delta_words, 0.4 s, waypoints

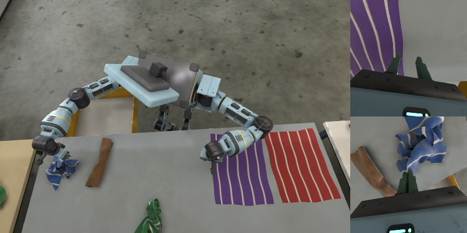R -690 1074 293, -3 100 -4, -93 -2 37, 3. L 139 1092 266, 1 100 1, -97 0 26, 40. Base. Camera 2000, -4 89 45, 100 5 0

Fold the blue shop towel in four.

R left 12 up 84 away 3 tipnear 6 ccw 7 tipleft 5 close 3 L right 0 B500500500
